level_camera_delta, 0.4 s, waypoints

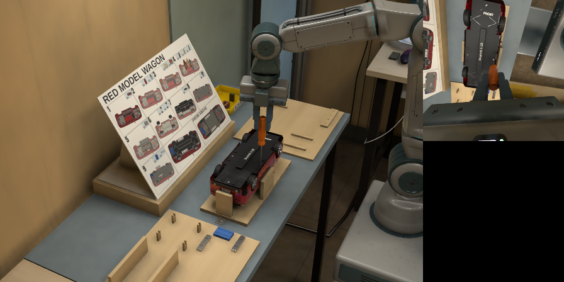R 114 758 1170, -1 100 0, 97 1 -23, 17. Camera 983, -1 57 82, 100 2 0

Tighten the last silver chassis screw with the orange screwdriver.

R502500500501388500483
